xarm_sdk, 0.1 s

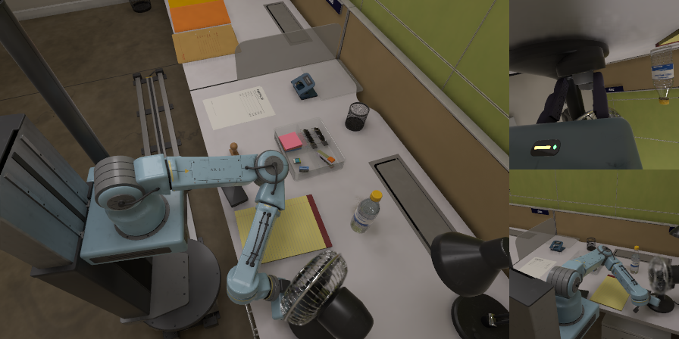R 492 -263 53, 79 -7 -61, 10 99 1, 40. Base. Camera 362 -473 1000, 6 58 -81, 99 -14 -3
arm.set_servo_cartesian([491.8, -263.5, 52.9, 178.6, 52.6, 172.9])
arm.set_gripper_position(475)
base.move(0.0, 0.0, 0.0)

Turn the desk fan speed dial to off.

arm.set_servo_cartesian([465.9, -248.0, 58.9, 178.6, 52.5, 172.9])
base.move(0.0, 0.2, 0.0)
